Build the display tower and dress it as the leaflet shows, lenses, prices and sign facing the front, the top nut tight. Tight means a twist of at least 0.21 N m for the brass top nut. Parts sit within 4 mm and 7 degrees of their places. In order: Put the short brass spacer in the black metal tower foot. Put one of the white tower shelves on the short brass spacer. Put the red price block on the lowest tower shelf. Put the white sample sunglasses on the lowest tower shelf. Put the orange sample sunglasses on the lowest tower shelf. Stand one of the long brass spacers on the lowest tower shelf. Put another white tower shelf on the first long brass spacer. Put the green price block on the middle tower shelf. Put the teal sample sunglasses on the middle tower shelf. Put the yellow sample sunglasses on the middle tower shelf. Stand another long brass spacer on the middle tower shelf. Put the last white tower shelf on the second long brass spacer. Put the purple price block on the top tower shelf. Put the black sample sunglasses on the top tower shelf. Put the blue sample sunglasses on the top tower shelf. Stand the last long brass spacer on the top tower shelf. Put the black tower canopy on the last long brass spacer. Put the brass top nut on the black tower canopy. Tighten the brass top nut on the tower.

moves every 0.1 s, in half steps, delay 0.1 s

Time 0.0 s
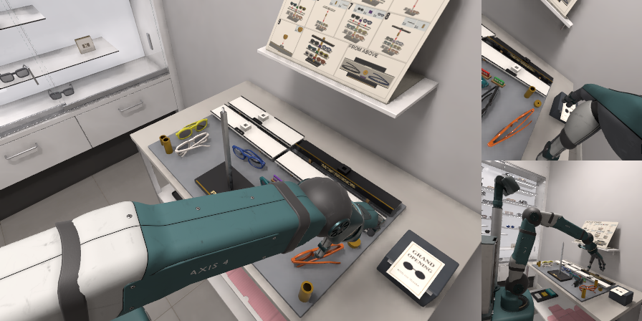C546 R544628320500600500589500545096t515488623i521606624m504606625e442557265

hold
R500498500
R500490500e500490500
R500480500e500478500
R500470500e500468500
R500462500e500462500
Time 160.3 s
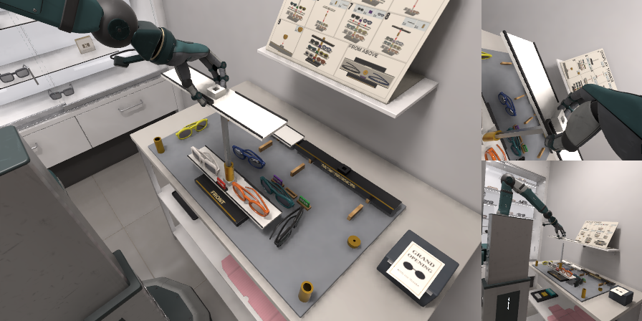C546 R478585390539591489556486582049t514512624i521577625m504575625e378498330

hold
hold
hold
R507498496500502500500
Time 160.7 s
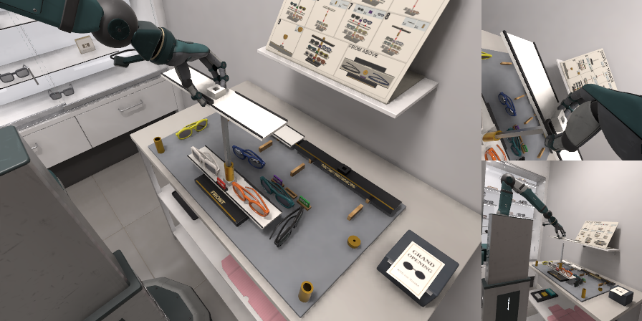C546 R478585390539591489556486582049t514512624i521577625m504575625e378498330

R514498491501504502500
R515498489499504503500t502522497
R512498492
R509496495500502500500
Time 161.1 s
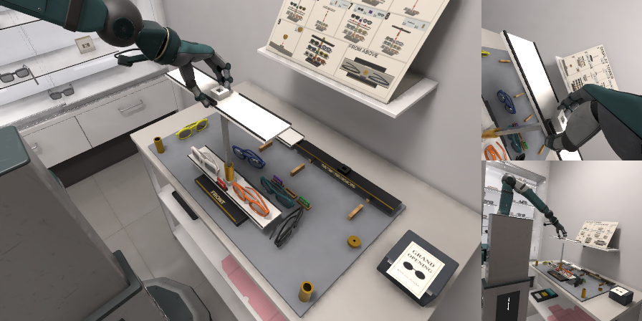C546 R480585388538592487558487580049t514512624i521577625m504575625e379498330

R505498496
hold
hold
R499498498
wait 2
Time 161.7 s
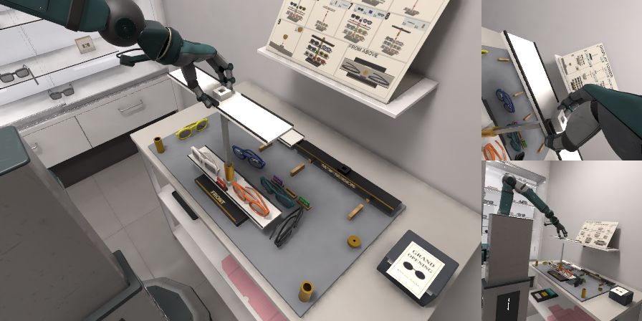C546 R481585388538592487559487580049t514513624i521577625m504575625e379498331

hold
R502506499
R501516497500500500500
R501524497
R500528500
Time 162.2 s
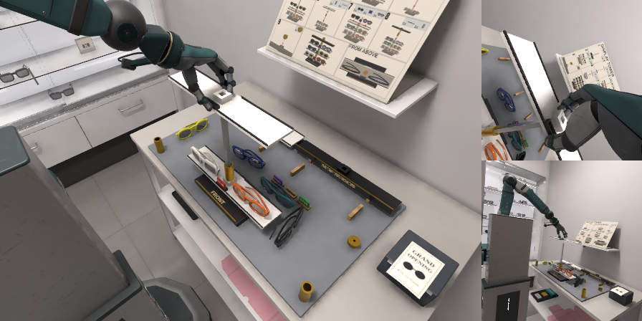C546 R481588387538592487559487580049t514513624i521577625m504575625e380498331

R500528500
R500526500
R500522500
R498520501
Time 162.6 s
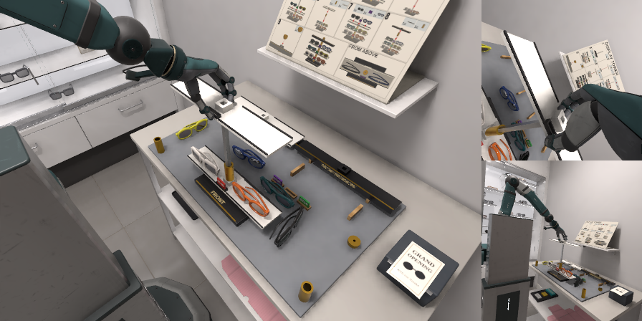C546 R482594387538592487559487580049t514513624i521577625m504575625e384498333

R498512501
hold
hold
R500498500
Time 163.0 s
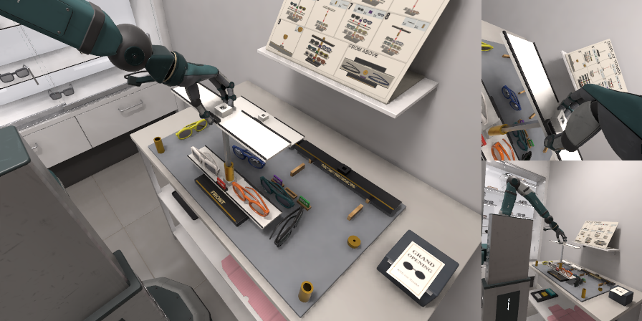C546 R481596387538592487559488580049t515512625i521577625m504575625e385498334

R502504499
R503526501
R501552502
R501576502
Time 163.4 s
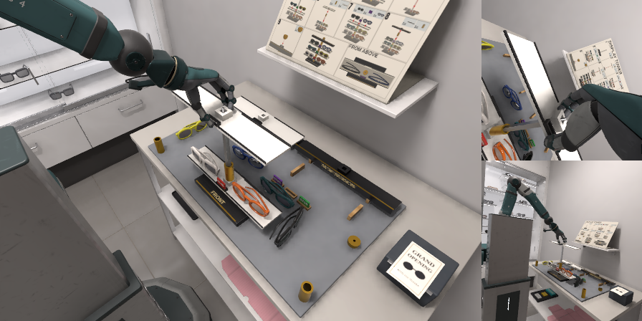C546 R481600387538592487559487580049t515512625i521577625m504575625e387499335

R501588502
R501594502
R500594500
R500592500
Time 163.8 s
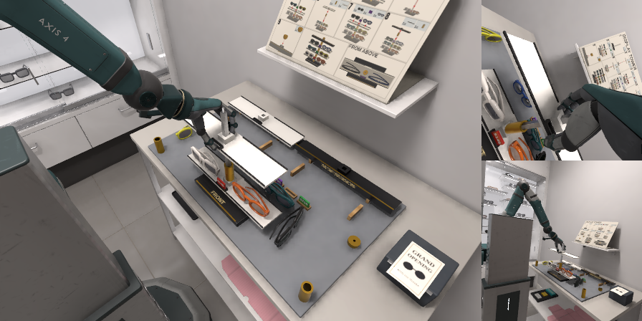C546 R481619387538592487559487580049t515512625i521577625m504574625e399502342

R501588502
R501568502
R500542500
R500524500
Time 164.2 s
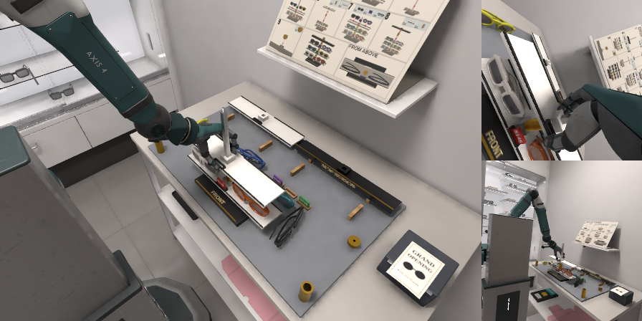C546 R481636387538592487559488580049t515512625i521576625m504574625e414509350

R501514502
R501506502
hold
hold
R500502500t501517498i500491499m501496499
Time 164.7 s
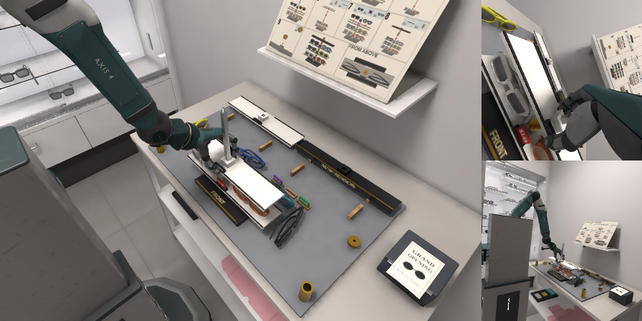C546 R481639387538592487559487580049t515512625i521577625m504574625e417512352

Rt500506500i500497500m500498500
Rt500499500i500501500m500501500
Rt500497500i500503500m500503500
Rt500495500i500505500m500505500
R500500500t500495500i500509500m500510500
Rt500498500i500509500m500508500
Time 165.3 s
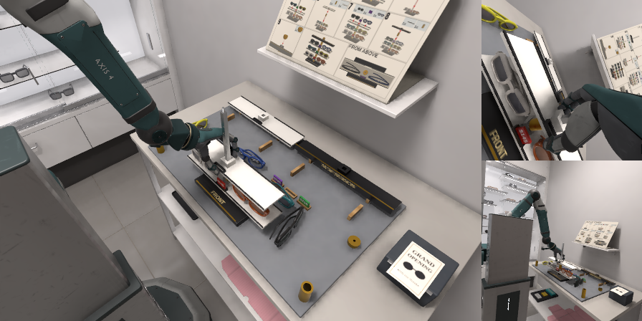C546 R481639387538592487559487580057t515507625i521580625m504579625e417512352

Rt500501500
R500498500t500503500i500501500
R495482504500498500500i500498500
R487468511500496500500
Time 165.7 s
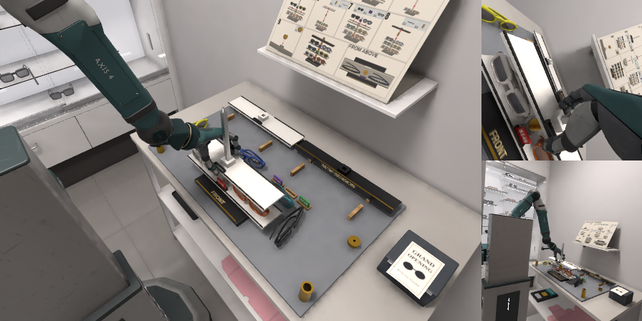C546 R481638388538592487559487580064t515507625i521587625m504585625e417512352

R473466519500492500500
R462470525501490502500
R455476523497490505500
R447478511494490508500
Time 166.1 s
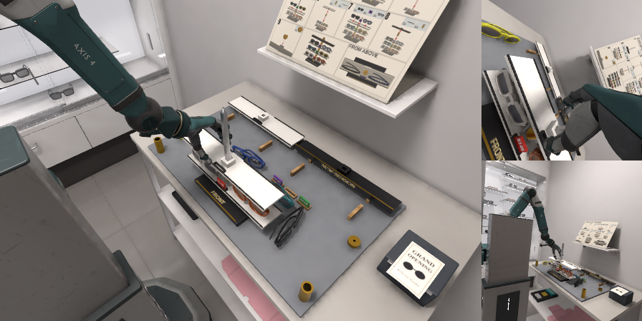C546 R475631392538592489554488583062t515508625i521585625m504585625e410507350

R437482487490494516500
R436484464486500523500
R450490462486502523500
R467494469489504518500
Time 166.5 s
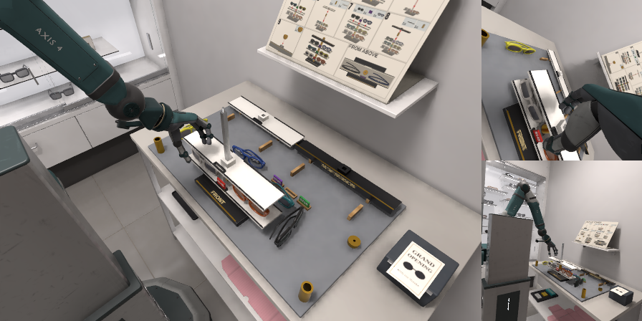C546 R462628388527595482552501585062t515508625i521585625m504585625e399502345

R484498484
hold
hold
hold
B497500500
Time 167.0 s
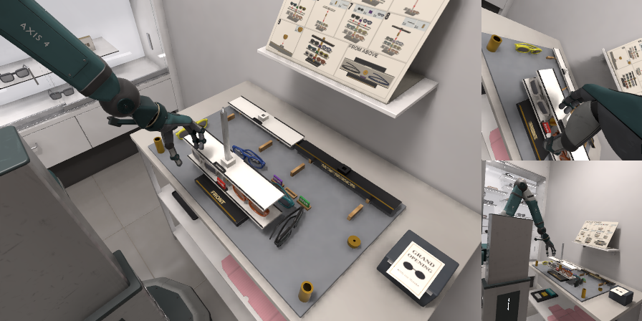C546 R458627385521595479553507584062t515508625i521585625m504585625e395501342

B486500500
B472500500
B459500501
B449500501
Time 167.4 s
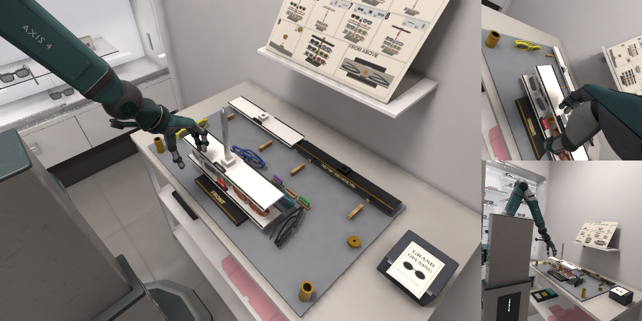C546 R462627381521595479553507584062t515508625i521585625m504585625e399501337

B442500501
B440500501
B443500501
B449500501
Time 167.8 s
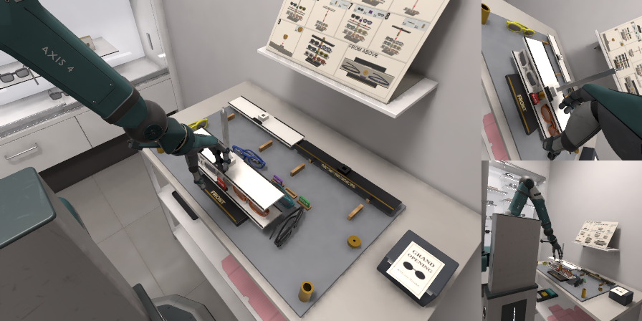C546 R478627362521595479553507585062t515508625i521585625m504585625e414501319

B459500501
B472500500
B486500500
hold
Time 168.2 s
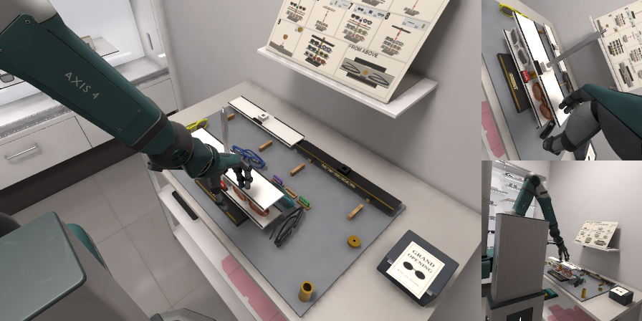C546 R490627348521596479553507585062t515508625i521585625m504585625e426501306

hold
hold
hold
hold
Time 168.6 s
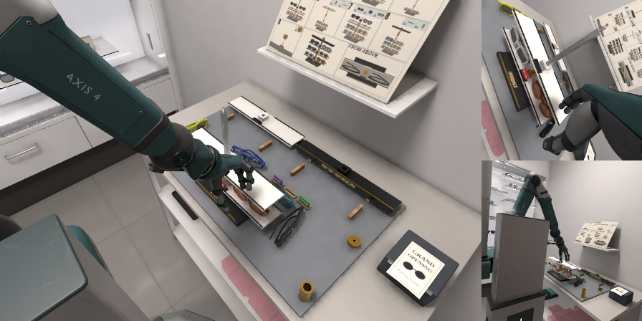C546 R490627348521595479553507585062t515508625i521585625m504585625e427501305

hold
hold
hold
hold
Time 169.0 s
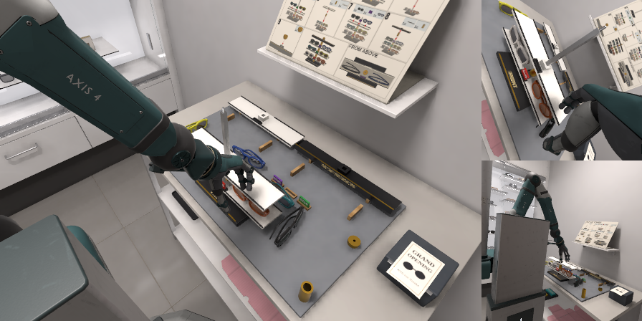C546 R490627348521595479553507585062t515508625i521585625m504585625e427501305

Rt500496500i499505500m500491498
Rt500489500i497512500m500474485
Rt500483499i495517499m501464467
Rt501484498i496515498m502469456
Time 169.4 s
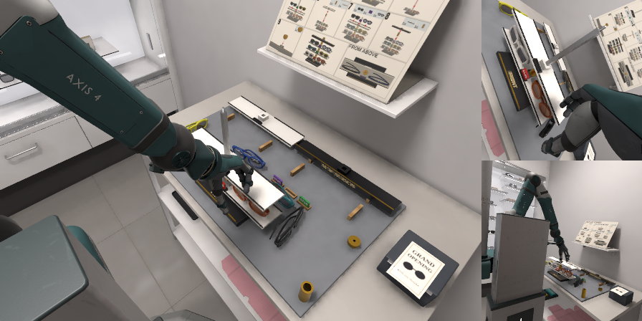C546 R490627348521595479553507585064t515501625i519594626m504567616e427501305

Rm502484466
Rt500495499
Rm500499494
Rm500500497
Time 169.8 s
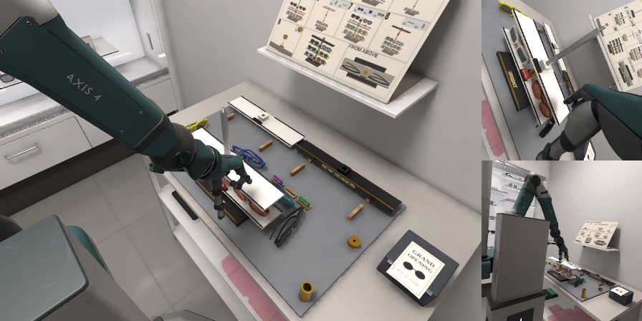C546 R490627348521595479553507585072t515488623i516606624m506543576e427501305

R507500502501502502500t500515502i499491502
R523502507499506504500t500512502i499488502m500500499
R547506516498510507500t500513501i500488501
R575510524498514513500t500509500i500489500
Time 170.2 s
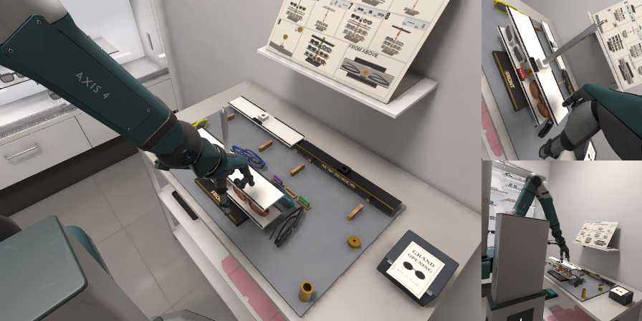C546 R493628349518596478555508583055t515499625i515596626m506544574e428501306

R596514530497518516500t500508499i500490499
R609524532497520518500t500509500i500489500
R612536533498522520500t500510500i500488500
R608548537496520520500t500510500i500488500
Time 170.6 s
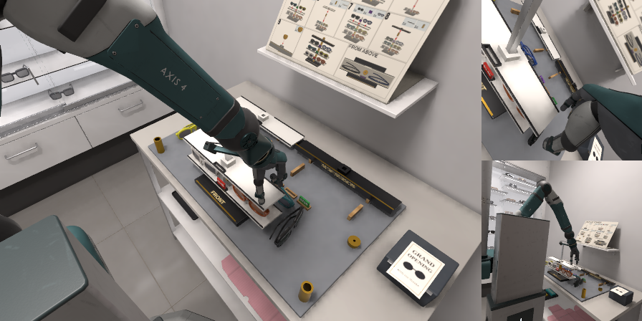C546 R514632355503597475564518574038t515510625i515582625m506544574e443508313

R601558539495518518500t500509500i500488500
R586568544499516515500t500508500i500488500
R570576547500514513500t500509500i500495500
R552574550501512510500t500511500i500494500
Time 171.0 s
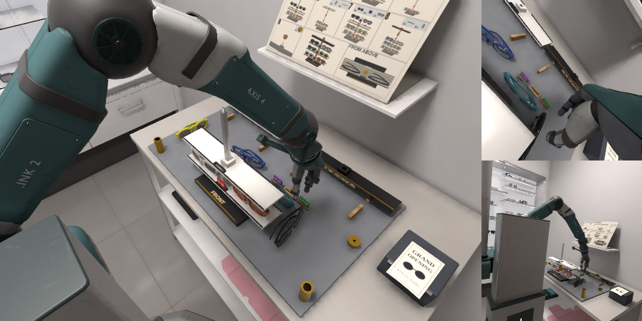C546 R533645364485595473570530565020t515520625i515568626m506543574e464526323

R536564545501510508500t500503499i500495499
R521546533501508504500t500502500i500497500
R512528519t500504499i500496499
R506512511502502499500t501513497i501490497m500500498
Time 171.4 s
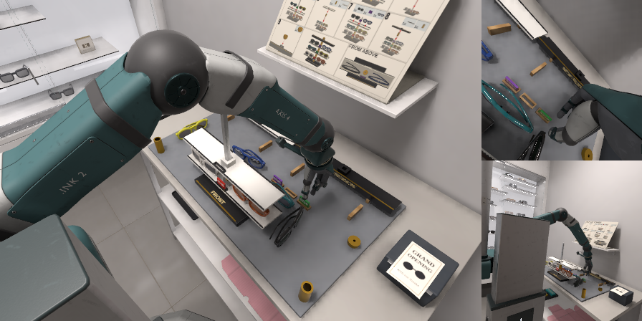C546 R540657372477594474573534560012t515527624i515564625m506543574e473542330

R502504506t500502500i500498500m500500501
Rt501506499i501494499m500500499
Rt499495502i499506502m500500501
hold
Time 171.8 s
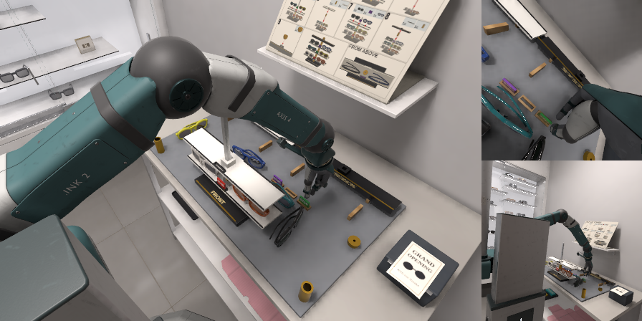C546 R541659373477594475573534559001t516534623i516558624m506543573e474545331

hold
R501514497
R501528497
R499536498
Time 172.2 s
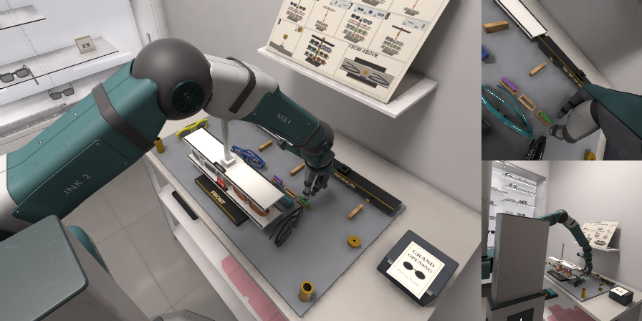C546 R541661373478594474573534559008t515530625i515563626m506543574e475545331

R500536500
R500532500
R500522500
R499512498
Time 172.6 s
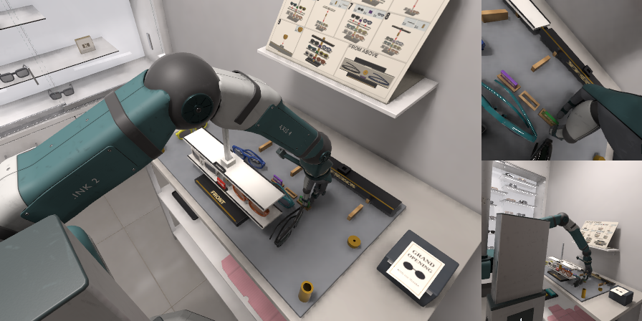C546 R541668373477594474573534559008t515530625i515563626m506543574e476550332

hold
hold
Rt500508500i500495500
hold
Rt501508500i501494500
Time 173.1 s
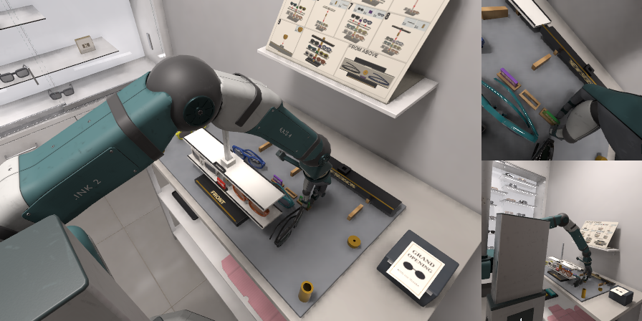C546 R541669373478594475573533559007t515531625i515562626m506543574e477551332

Rt501507499i501494500
Rt500506499i501494500
Rt500503499i500498499
Rt500506498i501494497m500500499
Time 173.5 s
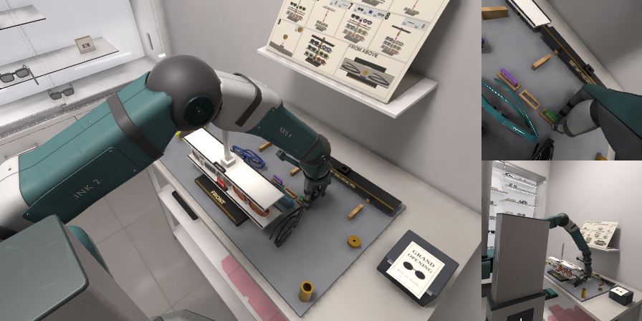C546 R541669373478594475573533559000t515539625i516557626m506543574e477551332

Rt500508497i501493496m500500497
hold
Ri501492498m500500497
Rt501506498m500500497
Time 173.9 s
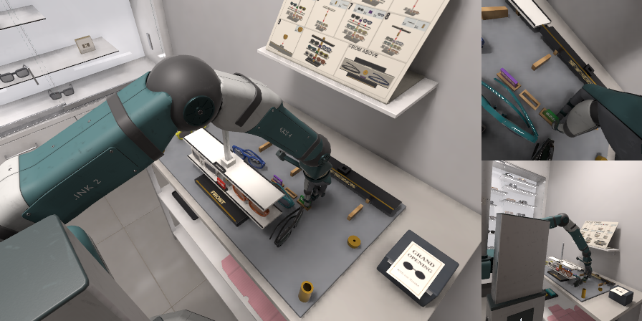C546 R541669373478594475573533559000t515541624i516557625m506544572e477551332

Ri501492498m500500497
hold
R500496500m500500497
R500482500
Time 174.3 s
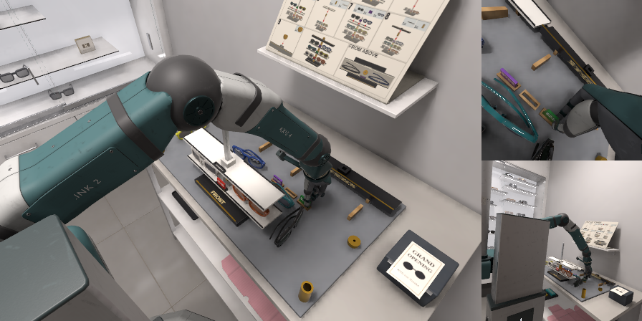C546 R541669373478594475573533559000t515540624i516556626m506544569e477551332

R498464501
R492446502502502499500m500501498
R486434502503504497500
R470422503505504496500
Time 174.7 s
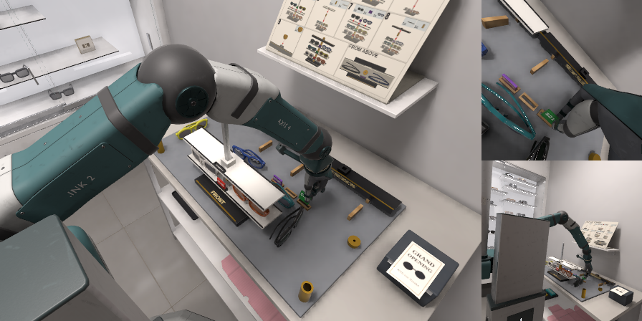C546 R540662373478594475574533559000t515540624i516556626m506544566e475546331

R453412503508504493500
R435412502510504493500
R425418501512504492500
R418426499512506492500
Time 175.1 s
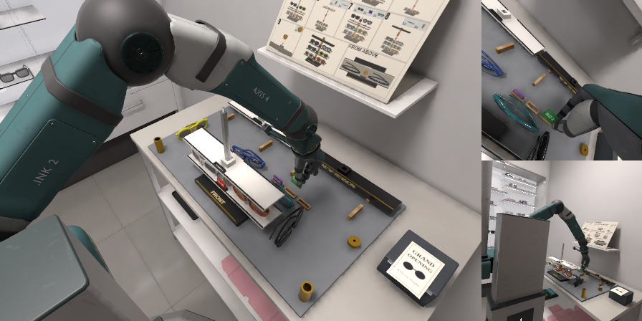C546 R531644374482597482577525559000t515540624i516556626m506545565e464528327

R413436497515504493500
R403450493515504493500
R395464494515504495500
R392480497514502498500
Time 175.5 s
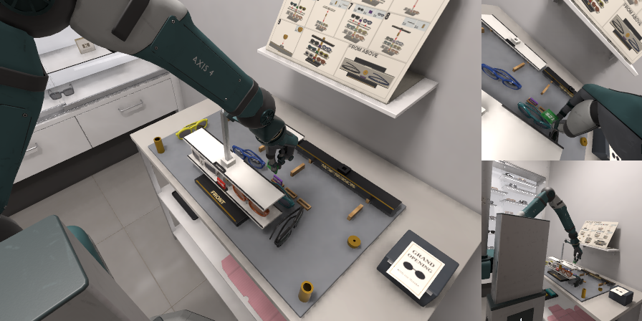C546 R513630374489599493580513558000t515540624i516556626m506545565e447512320

R392494503514500498500
R400506515516498499500
R412514526515498501500
R438514528511498503500
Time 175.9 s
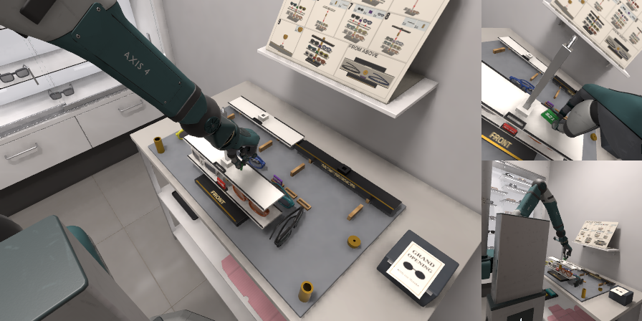C546 R491628374492600504581504559000t515540624i516556626m506545565e434505316

R462512525509498501500
R480508517504498501500
R490504507
R495500504
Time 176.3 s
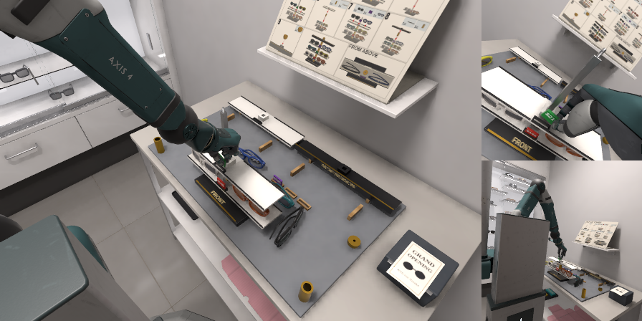C546 R481630379491599511580501560000t515540624i516556626m506545565e432505318

hold
hold
hold
R487496492504502499500
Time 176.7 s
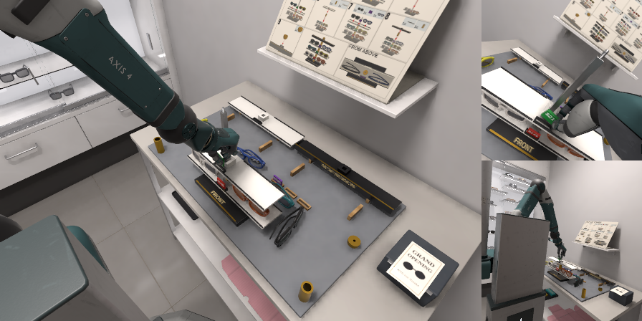C546 R481630380491599511580501560000t515540624i516556626m506545565e432505318

R475492481506502498500
R468492479506502500500
R472492484506502500500
R485496492
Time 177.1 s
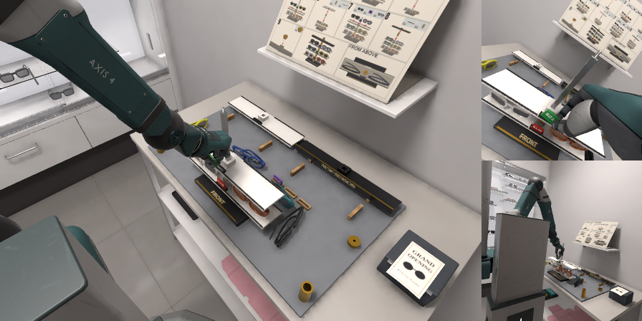C546 R476629376492599515581498559000t515540624i516556626m506545565e429503315

R495500497
hold
hold
B499500500
B490500500
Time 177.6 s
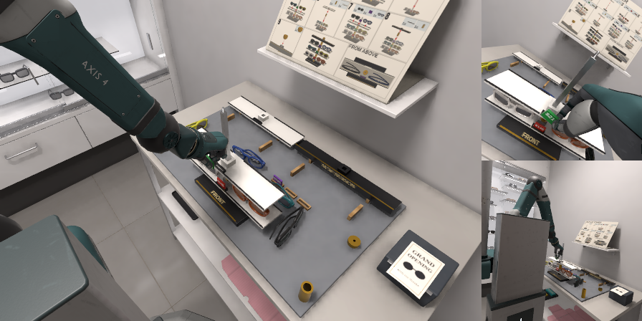C546 R474629376492598516581497559000t515540624i516556626m506545565e428503314

B477500500
B467500499
B468500499
B480500500
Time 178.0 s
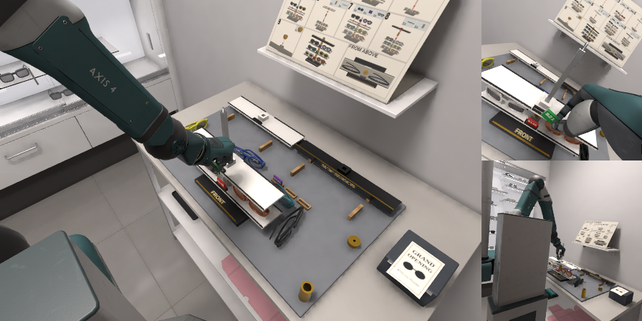C546 R480629369492598516581497559000t515540624i516556626m506545565e433503307

hold
Ri501492497m500500499
hold
hold
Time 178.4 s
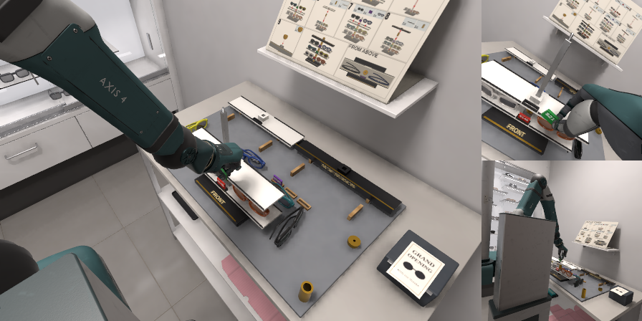C546 R483629366492598516581497559000t515540624i516556626m506545565e436503303

hold
hold
hold
hold
